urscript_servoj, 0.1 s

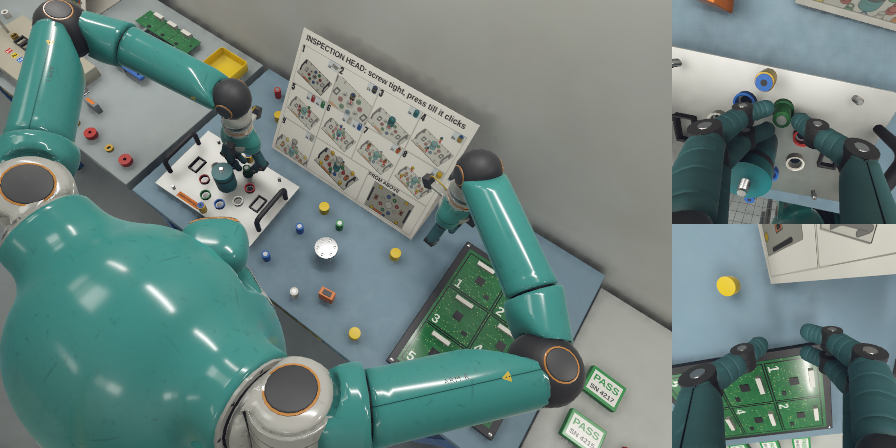R joints 74 65 -61 100 88 -91 59, 470 -255 99, 0 0 -100, 99 -15 0, 30, tips 0 -24 145, 12 23 147, -12 23 147. L joints 86 66 -85 122 -94 78 -6, 369 200 52, -1 6 -100, 17 -98 -6, 15, tips 0 16 145, 12 -17 146, -12 -16 146. Torso joints 485. Base. Camera 36 -278 897, 36 24 -90, 59 -81 2
servoj([1.2927, 1.1314, -1.0571, 1.7432, 1.5294, -1.5875, 1.0275]) # right
rq_move(195) # right
set_thumb([0.000, -0.024, 0.145]) # right
set_index([0.012, 0.023, 0.147]) # right
set_middle([-0.012, 0.023, 0.147]) # right
servoj([1.5039, 1.1507, -1.4918, 2.1285, -1.6403, 1.3535, -0.0998]) # left
rq_move(225) # left
set_thumb([0.000, 0.016, 0.145]) # left
set_index([0.012, -0.017, 0.146]) # left
set_middle([-0.012, -0.016, 0.146]) # left
set_torso([0.485])
set_base([0.000, 0.000, 0.0000])

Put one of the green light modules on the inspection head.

servoj([1.2922, 1.1284, -1.0588, 1.7401, 1.5287, -1.5876, 1.0272]) # right
set_thumb([0.000, -0.023, 0.145]) # right
set_middle([-0.012, 0.023, 0.146]) # right
servoj([1.5192, 1.1980, -1.4637, 2.0682, -1.5833, 1.3696, -0.1314]) # left
rq_move(196) # left
set_thumb([0.000, 0.024, 0.146]) # left
set_index([0.012, -0.022, 0.146]) # left
set_middle([-0.012, -0.025, 0.146]) # left
